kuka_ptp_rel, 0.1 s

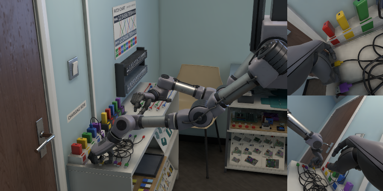R joints 27 -8 79 75 -66 -69, 617 41 155, 29 75 -59, 28 53 80, 7, tips 21 28 125, 22 66 125, 5 34 76, -11 32 67, -26 33 61. L joints 42 -1 40 -18 -47 28, 707 292 1, 2 0 -100, -94 -33 -2, 13, tips 16 -27 109, 23 -65 109, 5 -44 75, -11 -40 66, -27 -37 60. Torso joints 457. Base. Camera 165 1505 785, 26 -91 -34, -96 -26 -3

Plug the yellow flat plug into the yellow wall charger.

R: GRIP(6.8)
L: PTP_REL {A1 0.13, A2 0.02, A3 -0.46, A4 -0.07, A5 0.33, A6 0.12}
L: GRIP(13.2)
